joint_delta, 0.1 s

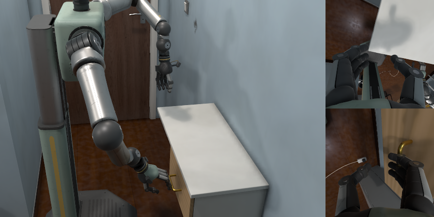R joints 26 61 -103 106 28 -40 73, 364 -286 700, 57 6 -82, 81 6 58, 40, tips 0 -29 145, 23 28 146, 0 28 147, -23 28 147. L joints 100 55 -121 121 -56 -5 -98, 442 215 941, 7 -19 -98, 33 -92 21, 52, tips 0 36 145, 23 -34 146, 0 -34 147, -23 -34 147. Torso joints 814. Base. Camera 193 -1502 1805, 12 86 -50, 99 -12 3

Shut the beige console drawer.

R505500505499487499508503t500500500i500505501m500503500r500501501 L500499500498500501499501t500501500i500500500m500500499r500500500 B500500500
